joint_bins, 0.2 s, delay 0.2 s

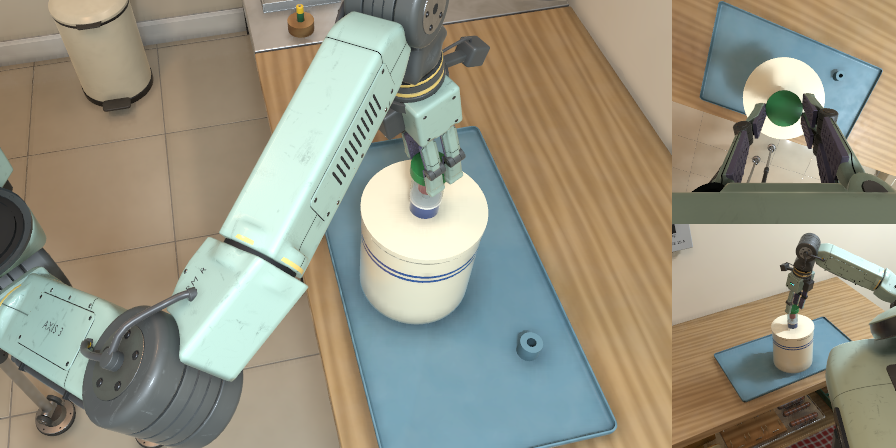R joints 31 117 -64 91 -67 99 26, 682 210 267, 18 17 -97, 70 -72 1, 45. Torso joints 578. Camera 691 -310 853, -13 57 -81, 98 21 -1

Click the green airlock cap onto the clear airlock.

128 127 127 129 128 127 128 126 128
